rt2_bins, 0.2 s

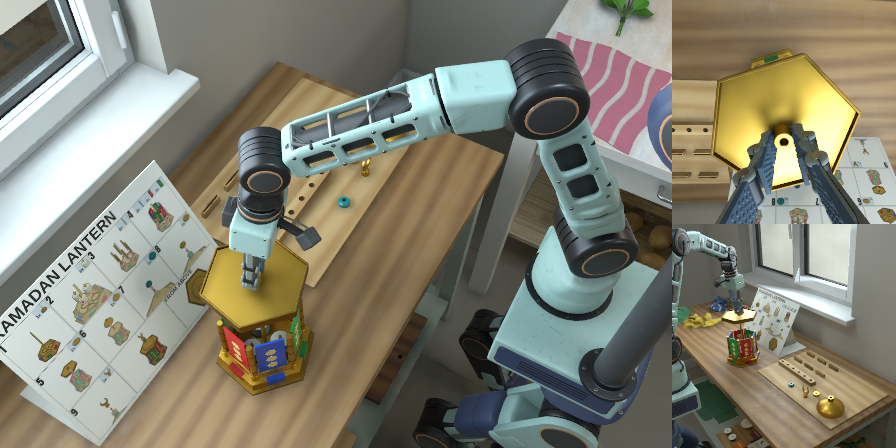R 477 298 280, 13 4 -99, -30 95 0, 21. Base. Camera 70 757 1242, 29 -51 -81, -87 -50 1

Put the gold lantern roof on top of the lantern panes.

0 128 128 121 128 128 128 255 128 128 128
